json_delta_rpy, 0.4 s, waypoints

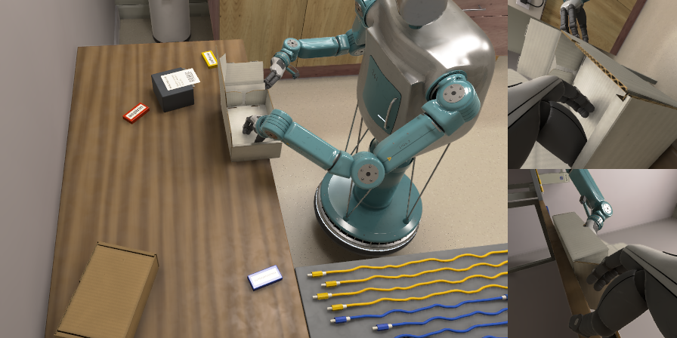R 469 -251 781, 81 27 -52, 19 72 67, 50, tips 15 14 124, 21 80 126, 4 79 125. L 588 -21 797, 35 -9 -93, 23 97 -2, 69, tips 12 -4 124, 17 -88 125, 4 -88 125. Base. Camera 976 913 1940, -25 -57 -79, -94 33 6

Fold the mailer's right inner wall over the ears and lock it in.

{"right": {"position": {"x": 14.2, "y": 18.1, "z": 28.2}, "rotation": {"roll": 7.2, "pitch": 8.2, "yaw": 9.5}, "grip": 0.53, "thumb": {"thumb_x": -0.1, "thumb_y": 0.1, "thumb_z": 0.0}, "index": {"index_x": 0.0, "index_y": -0.2, "index_z": 0.0}, "middle": {"middle_x": -0.2, "middle_y": 1.2, "middle_z": 0.2}}, "left": {"position": {"x": 0.2, "y": 2.9, "z": -18.5}, "rotation": {"roll": 1.2, "pitch": 1.0, "yaw": -0.4}, "grip": 0.70, "thumb": {"thumb_x": 2.4, "thumb_y": -2.1, "thumb_z": -0.3}, "index": {"index_x": 3.4, "index_y": 0.6, "index_z": 0.7}, "middle": {"middle_x": 0.0, "middle_y": 0.3, "middle_z": 0.0}}, "base": {"forward": -0.1, "left": 0.0, "turn_left": 0.0}}
